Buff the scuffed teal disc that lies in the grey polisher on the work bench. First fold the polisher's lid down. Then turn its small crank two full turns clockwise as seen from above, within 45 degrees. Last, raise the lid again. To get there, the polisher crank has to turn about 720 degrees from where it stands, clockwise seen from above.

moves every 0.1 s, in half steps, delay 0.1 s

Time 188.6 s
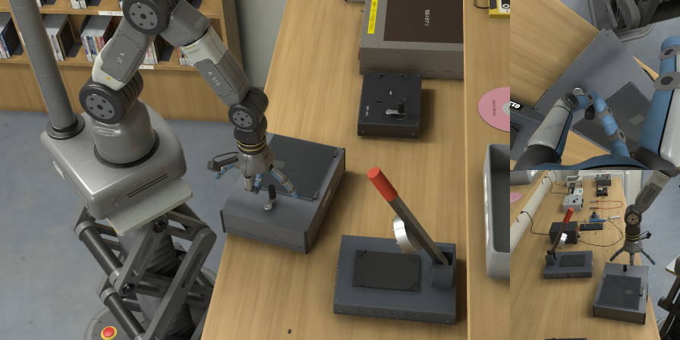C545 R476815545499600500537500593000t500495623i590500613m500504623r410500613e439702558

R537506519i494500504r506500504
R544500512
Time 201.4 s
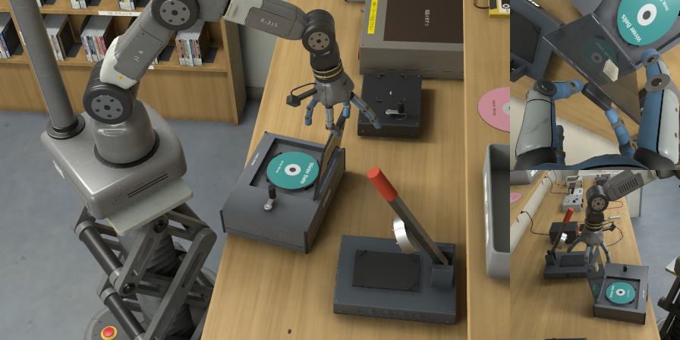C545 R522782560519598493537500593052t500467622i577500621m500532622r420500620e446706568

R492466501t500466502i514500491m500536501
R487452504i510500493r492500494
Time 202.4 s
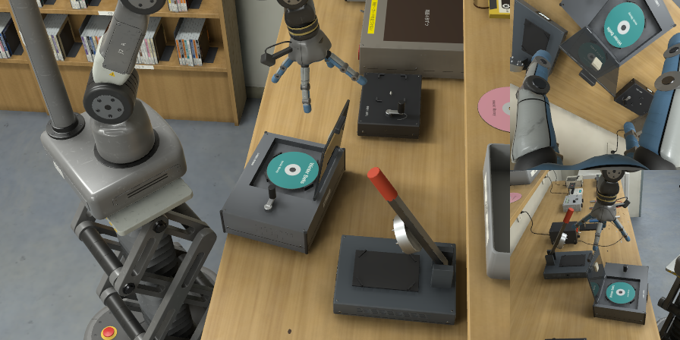C545 R510759565519598493537500593126t500427623i596500609m500573623r405500610e430697570

hold
hold
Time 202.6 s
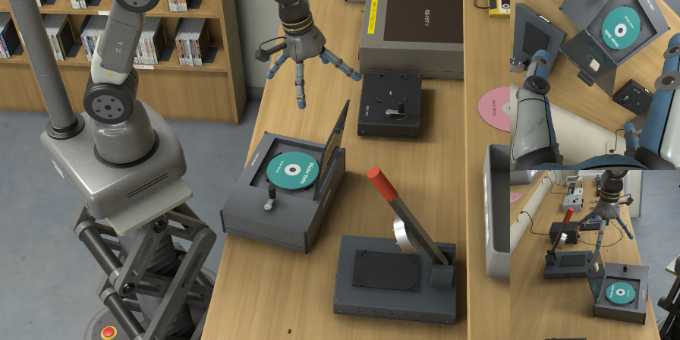C545 R508758565519598493537500593126t500427623i596500609m500573623r405500610e430697570

hold
hold
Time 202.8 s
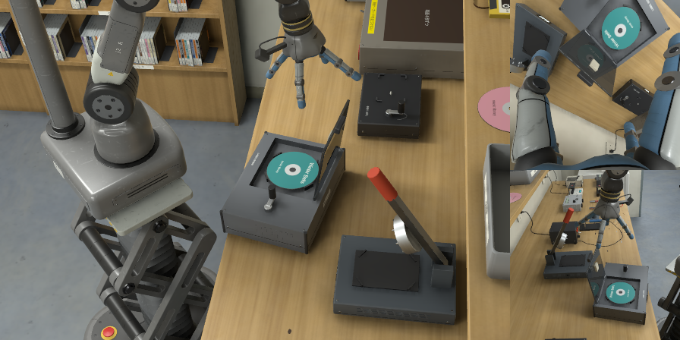C545 R509758565519598493537500593126t500427623i596500609m500573623r405500610e430697570

hold
hold
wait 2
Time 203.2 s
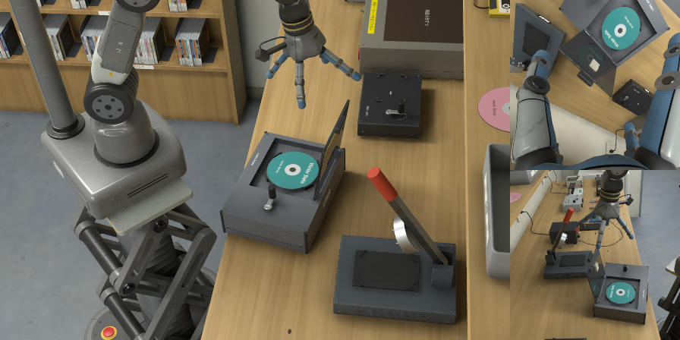C545 R509758565519598493537500593126t500427623i596500609m500573623r405500610e430697570

hold
hold
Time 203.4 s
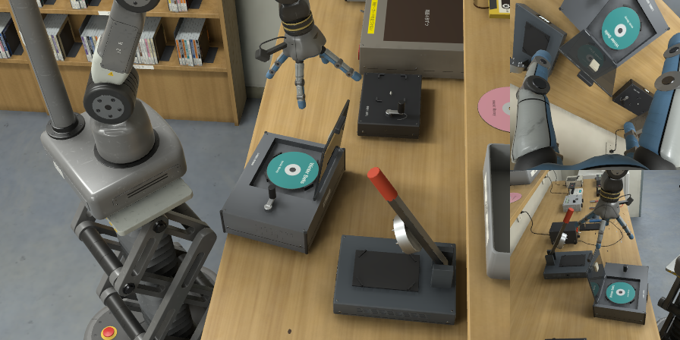C545 R509758565519598493537500593126t500427623i596500609m500573623r405500610e430697570

hold
hold
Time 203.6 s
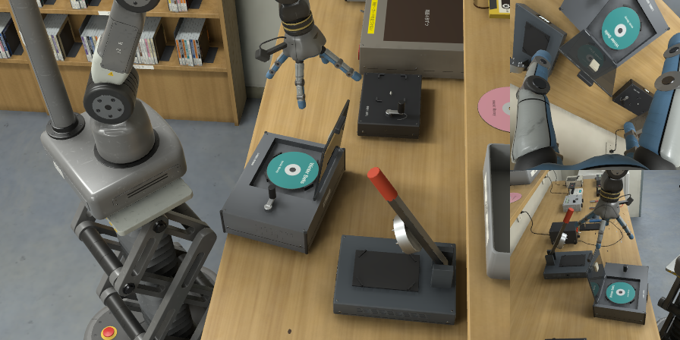C545 R509758565519598493537500593126t500427623i596500609m500573623r405500610e430697570

hold
hold
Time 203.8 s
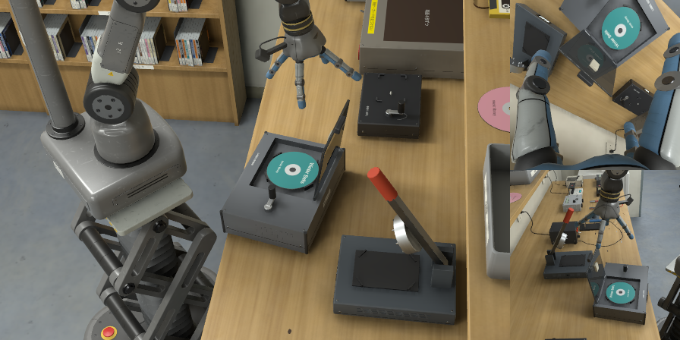C545 R509758565519598493537500593126t500427623i596500609m500573623r405500610e430697570

hold
hold
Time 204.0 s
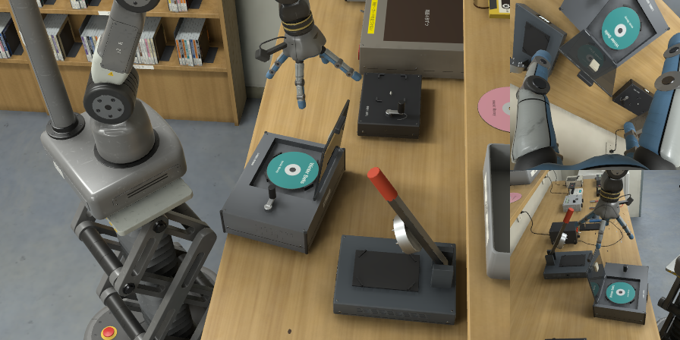C545 R509758565519598493537500593126t500427623i596500609m500573623r405500610e430697570

done
